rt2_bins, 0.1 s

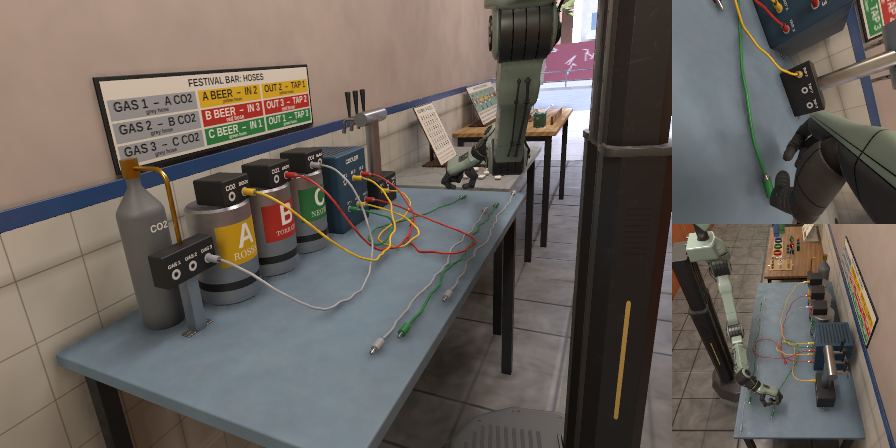R 254 -708 850, 4 -50 -87, 100 2 4, 8, tips 22 37 129, 24 76 131, 8 52 89, -13 49 80. Base. Camera 130 1064 1309, 32 -90 -31, -95 -31 -9

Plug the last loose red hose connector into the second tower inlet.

0 130 142 135 130 128 130 236 128 128 128 128 128 128 128 128 128 128 128 128 128 128 128
